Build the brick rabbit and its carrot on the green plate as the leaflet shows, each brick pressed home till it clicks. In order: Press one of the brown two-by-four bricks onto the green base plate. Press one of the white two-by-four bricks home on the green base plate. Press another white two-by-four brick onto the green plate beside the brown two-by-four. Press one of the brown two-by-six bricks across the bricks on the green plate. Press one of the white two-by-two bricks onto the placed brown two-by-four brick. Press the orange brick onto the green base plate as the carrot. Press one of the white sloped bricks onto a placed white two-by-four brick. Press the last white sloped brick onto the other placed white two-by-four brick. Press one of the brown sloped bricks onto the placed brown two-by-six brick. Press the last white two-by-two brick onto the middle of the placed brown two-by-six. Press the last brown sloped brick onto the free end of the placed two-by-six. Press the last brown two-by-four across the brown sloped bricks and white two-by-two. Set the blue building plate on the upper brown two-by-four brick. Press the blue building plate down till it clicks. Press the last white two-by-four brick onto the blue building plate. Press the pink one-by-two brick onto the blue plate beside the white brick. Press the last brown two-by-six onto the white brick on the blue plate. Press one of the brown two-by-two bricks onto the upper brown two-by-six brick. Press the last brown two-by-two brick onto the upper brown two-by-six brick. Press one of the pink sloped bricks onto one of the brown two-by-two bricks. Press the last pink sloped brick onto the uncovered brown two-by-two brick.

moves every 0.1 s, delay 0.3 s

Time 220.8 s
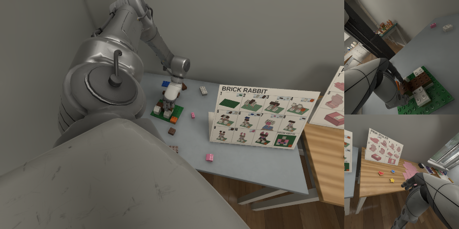C555 R663597227500600500583500556103t509490633i525612635m507613635r489613631e610601152 L495669383500600500541500591027t514480634i517420635m507453573r489455564e467551377 E555555

L499498499r500501503
Lr500501502
L499496499i500501499m500500501
L500492499
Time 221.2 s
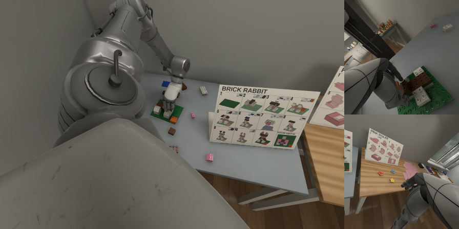C555 R663597227500600500583500556103t509490633i525612635m507613635r489613631e610601152 L494669383500600500541500591026t514479634i517420636m507453579r489456570e467551377 E555555

L500486499
L500481499
L499480499
L499484499e500487500
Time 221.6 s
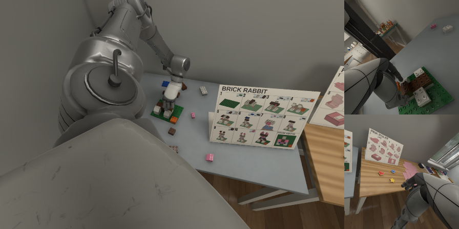C555 R663597227500600500583500556103t509490633i525612635m507613635r489613631e610601152 L495667383500600500541500591026t514479634i517421635m507453580r489457571e467550377 E555555

L500489500e501493500
L501495499e502499500
Le501503500
hold
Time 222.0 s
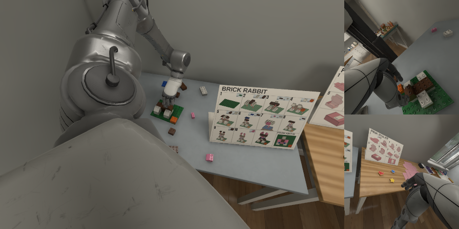C555 R663598227500600500583500556103t509490633i525612635m507613635r489613631e609601152 L495661383500600500541500591026t514479634i517421635m507453580r489457571e465544377 E555555

L499499499
Lt500500501i500498501m500500501
Lt499507502i501490502m499499512
Lt497518502i504481502m498486536
Lt496526499i506477500m499456549
